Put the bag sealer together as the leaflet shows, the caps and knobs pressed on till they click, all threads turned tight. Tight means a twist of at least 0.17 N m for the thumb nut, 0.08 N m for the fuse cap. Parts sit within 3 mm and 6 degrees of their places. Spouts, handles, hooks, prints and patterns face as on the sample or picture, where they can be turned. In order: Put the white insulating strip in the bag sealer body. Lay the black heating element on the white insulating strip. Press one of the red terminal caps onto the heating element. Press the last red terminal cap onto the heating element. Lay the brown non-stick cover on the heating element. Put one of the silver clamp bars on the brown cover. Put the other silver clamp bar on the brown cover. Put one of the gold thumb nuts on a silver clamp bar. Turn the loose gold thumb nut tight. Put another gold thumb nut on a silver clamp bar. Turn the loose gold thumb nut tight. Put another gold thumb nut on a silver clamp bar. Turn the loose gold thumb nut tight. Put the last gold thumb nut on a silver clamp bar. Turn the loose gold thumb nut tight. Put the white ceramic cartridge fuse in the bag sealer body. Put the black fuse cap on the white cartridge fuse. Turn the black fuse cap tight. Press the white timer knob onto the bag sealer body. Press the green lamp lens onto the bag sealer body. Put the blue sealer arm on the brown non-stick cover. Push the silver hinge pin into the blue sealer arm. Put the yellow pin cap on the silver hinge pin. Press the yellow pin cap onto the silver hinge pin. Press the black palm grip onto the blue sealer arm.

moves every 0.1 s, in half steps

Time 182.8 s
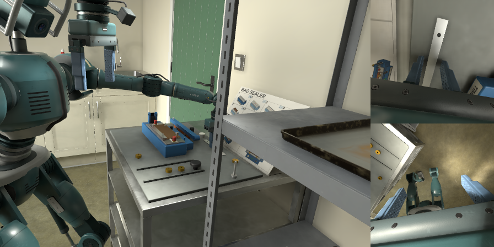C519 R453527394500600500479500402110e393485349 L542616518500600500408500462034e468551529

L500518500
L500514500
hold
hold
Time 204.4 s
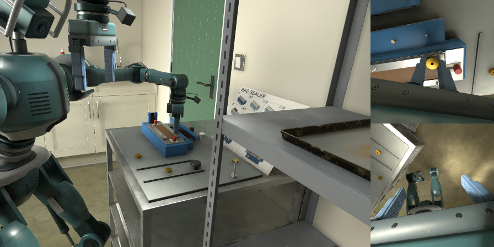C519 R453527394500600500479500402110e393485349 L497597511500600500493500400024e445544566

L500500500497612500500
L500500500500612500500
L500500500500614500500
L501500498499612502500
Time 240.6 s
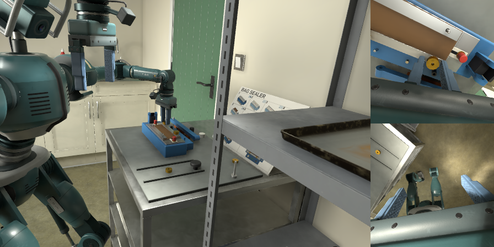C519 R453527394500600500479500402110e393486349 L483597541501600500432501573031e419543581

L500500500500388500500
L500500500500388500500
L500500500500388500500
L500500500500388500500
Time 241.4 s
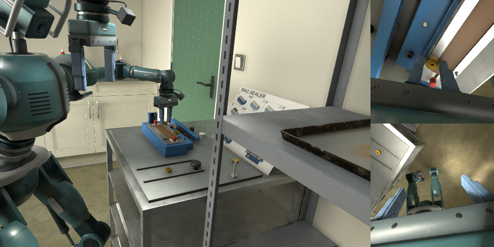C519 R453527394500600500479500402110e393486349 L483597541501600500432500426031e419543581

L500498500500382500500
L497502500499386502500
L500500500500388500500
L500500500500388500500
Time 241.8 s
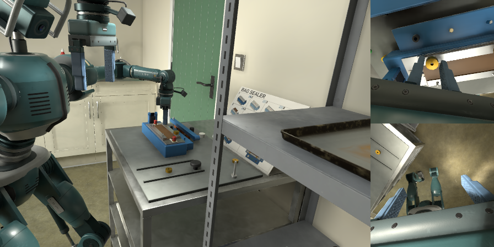C519 R453527394500600500479500402110e393486349 L483597541501600500512500401031e419543581

L500500500500388500500
L500500500500390500500
L500500500502390501500
L500500500500388503500
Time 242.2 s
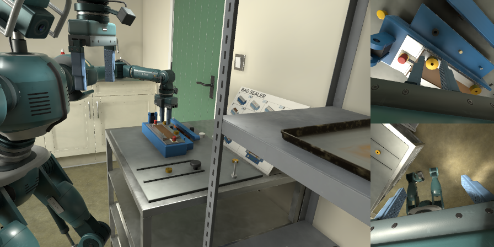C519 R453527394500600500479500402110e393486349 L483597541500600500581500442031e419543581

L500500500500388500500
L500500500500388500500
L500500500500386500500
L500500500500392500500
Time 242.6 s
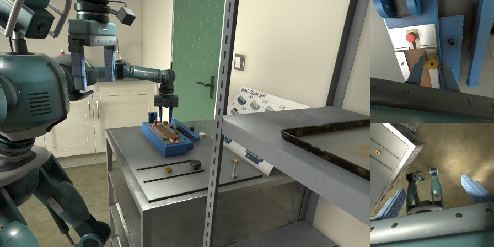C519 R453527394500600500479500402110e393486349 L483597541500600499598500521031e419543581

L500500500500410500500
L500500500500440500488
L500500500500490500500
L500500500500536500500
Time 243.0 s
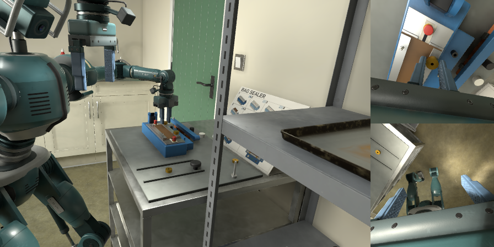C519 R453527394500600500479500402110e393486349 L483597541501600499580500560024e419543582

L500500500500576500500
L500500500500600500500
L500500500500610500493
L500500500500612500504
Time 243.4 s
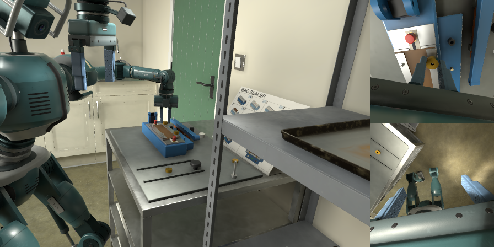C519 R453527394500600500479500402110e393486349 L483597541500600500600500496023e419543581

L500500500500610500500
L500500500500612500500
L500500500500612500500
L500500500498612499500
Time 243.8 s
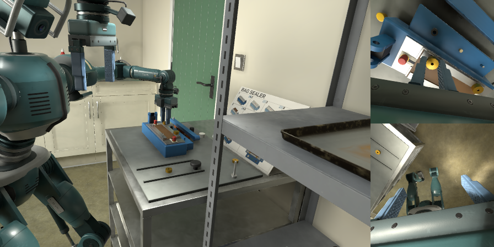C519 R453527394500600500479500402110e393486349 L483597541500600500564500424023e419544581

Re502500501 L500500500498610499500e500492500
L501500498500612500500
L501500498500616500500
L501500498498614499500
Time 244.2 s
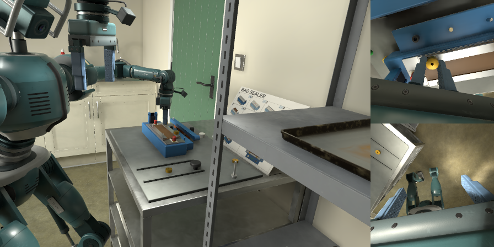C519 R453527394500600500479500402110e393486349 L483597541500600500487500401023e419543581

L501500498498614499500
L501500498498614499500
L501500498500612500500
L501500498500612500500
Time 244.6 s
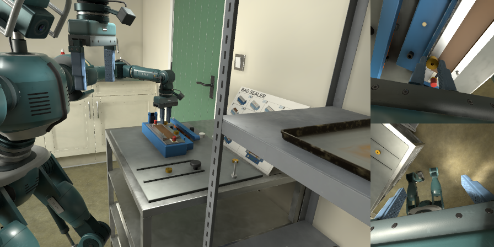C519 R453527394500600500479500402110e393486349 L483597541501600500418500443023e419543581

L501500498498612499500
L501500498498612499500
L501500498500612500500
L501500498500612500500
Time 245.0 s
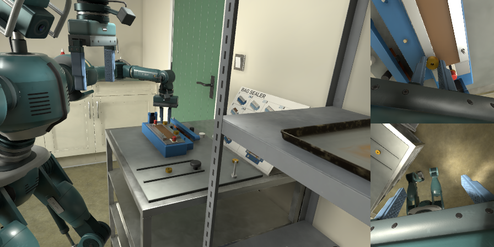C519 R453527394500600500479500402110e393486349 L483597541501600500403501523023e419543582

L501500498498612499500
L501500498498612499500
L501500498500614500500
L501500498500612500500
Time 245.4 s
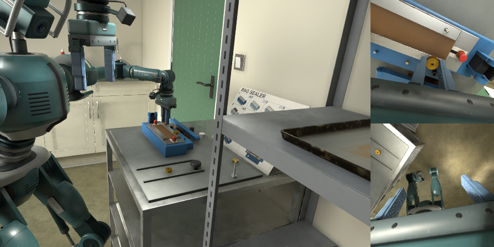C519 R453527394500600500479500402110e393486349 L483597541501600499451501587023e419543582

L501500498500612500500
L501500498498608499500
L500500500498590499500
L500500500500564500500
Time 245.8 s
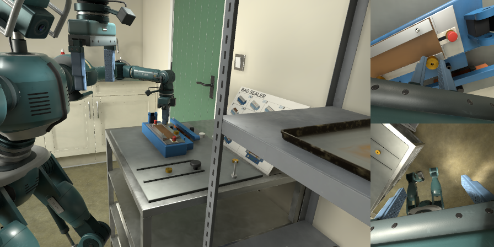C519 R453527394500600500479500402110e393486349 L483597541501600499525501597023e419543582

L500500500500536500500
hold
hold
hold
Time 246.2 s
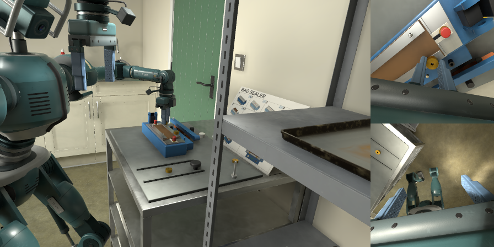C519 R453527394500600500479500402110e393486349 L483597541501600499541501591023e419543582

L500500500500476500510
L500500500500450500508
L500500500500422500500
L500500500500400500500
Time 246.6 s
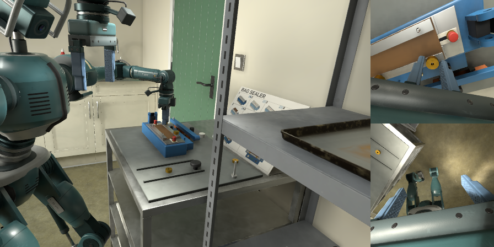C519 R453527394500600500479500402110e393486349 L483597541501600499507501600031e419543582

L500500500500390500500
L500500500499388502500
L500500500499388502500
L500500500500388500500
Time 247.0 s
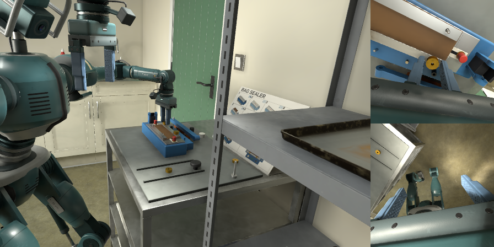C519 R453527394500600500479500402110e393486349 L483597541501600499432501573031e419544582

L500500500502388501500
L500500500500388500500
L500500500500388500500
L500500500500388500500
